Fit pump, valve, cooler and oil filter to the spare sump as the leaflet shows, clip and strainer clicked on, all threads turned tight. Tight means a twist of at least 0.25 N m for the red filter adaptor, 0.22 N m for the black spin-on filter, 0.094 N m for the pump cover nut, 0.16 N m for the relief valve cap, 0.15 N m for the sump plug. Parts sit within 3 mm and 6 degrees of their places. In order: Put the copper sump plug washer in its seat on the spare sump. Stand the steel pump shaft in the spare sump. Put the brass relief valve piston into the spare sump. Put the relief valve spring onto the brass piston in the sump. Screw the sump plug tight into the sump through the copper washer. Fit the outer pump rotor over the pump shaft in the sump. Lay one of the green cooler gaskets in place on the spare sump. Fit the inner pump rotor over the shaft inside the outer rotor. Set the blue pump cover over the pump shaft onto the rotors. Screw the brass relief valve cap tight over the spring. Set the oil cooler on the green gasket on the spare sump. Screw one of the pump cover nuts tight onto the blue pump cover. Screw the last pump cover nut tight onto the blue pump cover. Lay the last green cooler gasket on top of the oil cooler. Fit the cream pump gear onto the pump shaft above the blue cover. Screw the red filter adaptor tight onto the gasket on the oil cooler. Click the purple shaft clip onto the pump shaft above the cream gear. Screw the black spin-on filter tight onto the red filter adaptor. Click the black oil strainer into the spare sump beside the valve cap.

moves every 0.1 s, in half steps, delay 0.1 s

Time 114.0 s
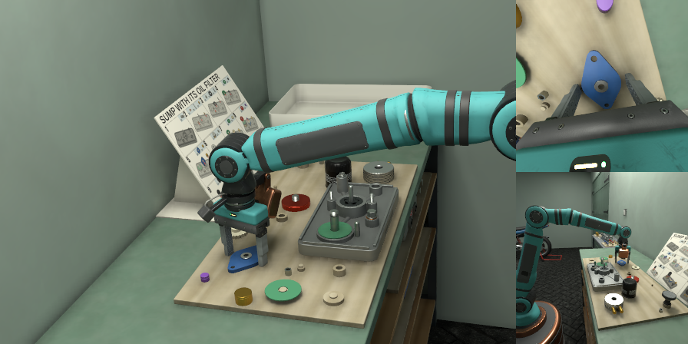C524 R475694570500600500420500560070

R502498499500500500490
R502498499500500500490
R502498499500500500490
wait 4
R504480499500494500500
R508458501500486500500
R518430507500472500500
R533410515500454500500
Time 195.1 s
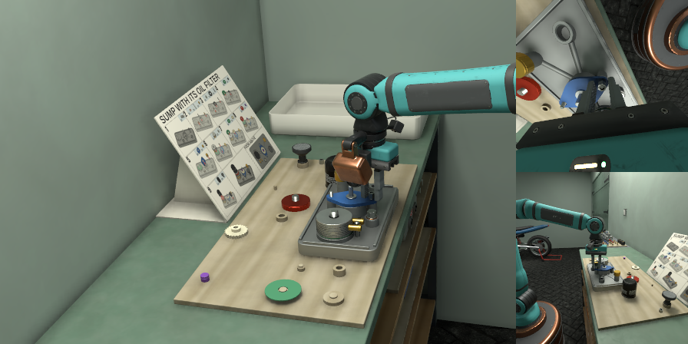C524 R546677597500600500585500447023

R502498499500394500500
R501498498500438500500
hold
hold
hold
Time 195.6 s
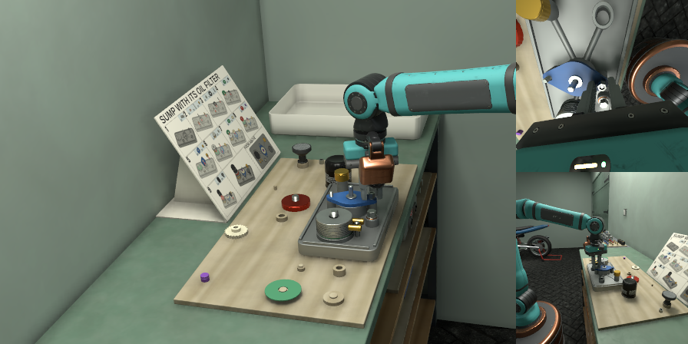C524 R546678597500600500600500501023

hold
R502496498500544500477
R502496498500588500500
R502498498500628500500
R502498500500644500500
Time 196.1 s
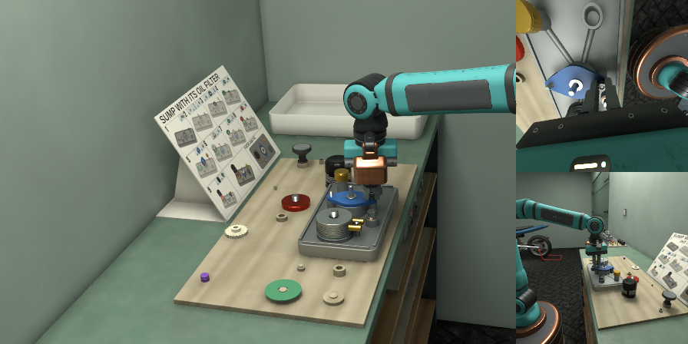C524 R546678597500600500597500477012

R502498499500650500500
R502498499500650500500
R501498499500652500500
R501498498500652500500
R501498498500652500500
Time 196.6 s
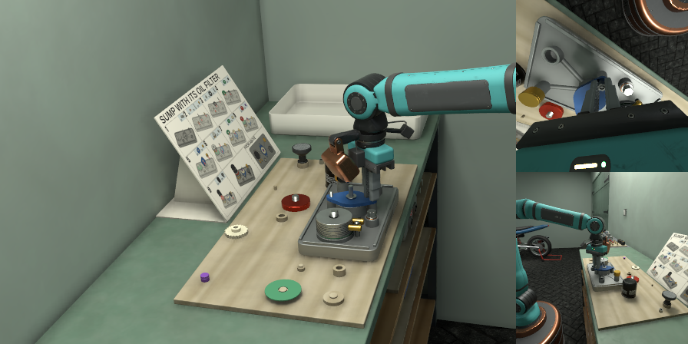C524 R546678597500600500534500406012

R502498499500652500500
R502498498500650500500
R502498498500652500500
R501498497500652500500
R502498499500652500500
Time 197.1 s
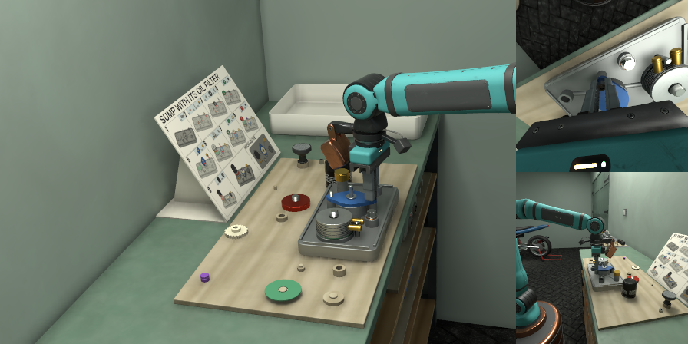C524 R546678597500600500438500421012

R501498499500652500500
R501498498500650500500
R501498498500652500500
R502498498500652500500
R502498498500652500500
